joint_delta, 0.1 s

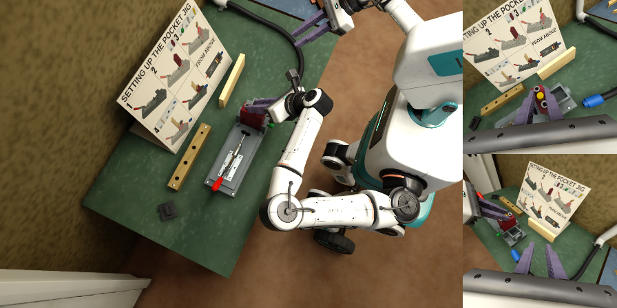R joints 65 50 -25 130 -101 97 30, 458 -165 1054, 58 41 -70, 57 -82 0, 29. L joints 105 32 -89 123 -116 87 64, 500 70 980, 66 -7 -75, -37 -90 -24, 26. Torso joints 271. Base. Camera 360 568 2015, 13 -29 -95, -91 -40 0

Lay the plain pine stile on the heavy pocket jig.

R500500499500500500500500 L516503537497539513520500 B500500500
